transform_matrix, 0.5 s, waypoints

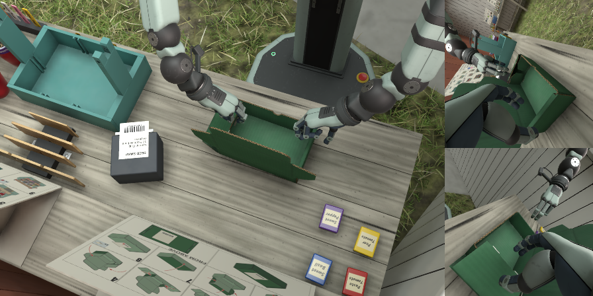R 502 -108 114, 0 0 -100, 5 100 0, 46, tips 13 11 105, 20 68 105, 6 71 105, -9 34 55. L 497 109 119, 33 0 -94, -7 100 -3, 44, tips 12 -11 105, 20 -67 105, 5 -68 105, -8 -34 55. Base. Camera 920 149 1111, -30 -22 -93, -36 93 -10
right matrix: -0.999 0.049 0.003 0.502 0.049 0.999 0.003 -0.108 -0.003 0.003 -1.000 0.114; gripper: 0.046; thumb: 0.013 0.011 0.105; index: 0.020 0.068 0.105; middle: 0.006 0.071 0.105; ring: -0.009 0.034 0.055
left matrix: -0.942 -0.070 0.329 0.497 -0.075 0.997 -0.004 0.109 -0.328 -0.028 -0.944 0.119; gripper: 0.044; thumb: 0.012 -0.011 0.105; index: 0.020 -0.067 0.105; middle: 0.005 -0.068 0.105; ring: -0.008 -0.034 0.055
base: 0.000 0.000 0.000

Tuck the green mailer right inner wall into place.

right matrix: -0.999 0.048 -0.001 0.501 0.048 0.999 0.002 -0.109 0.001 0.002 -1.000 0.116; gripper: 0.044; thumb: 0.013 0.010 0.104; middle: 0.006 0.068 0.105; ring: -0.008 0.034 0.055
left matrix: -0.943 -0.071 0.327 0.497 -0.077 0.997 -0.005 0.109 -0.325 -0.029 -0.945 0.118; gripper: 0.043; thumb: 0.012 -0.011 0.104
